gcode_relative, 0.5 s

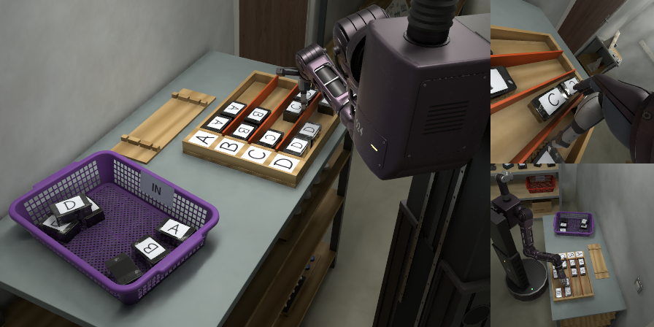R 4 -604 87, -2 -1 -100, -37 -93 2, 81, tips 12 -15 101, 17 91 103, 4 94 103, -11 95 100, -22 88 86. Base. Camera 516 708 924, -20 -77 -61, -97 25 1

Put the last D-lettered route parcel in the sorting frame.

G91 G1 X123.1 Y54.1 Z6.1 A0.1 B1.2 C24.4 S80.6
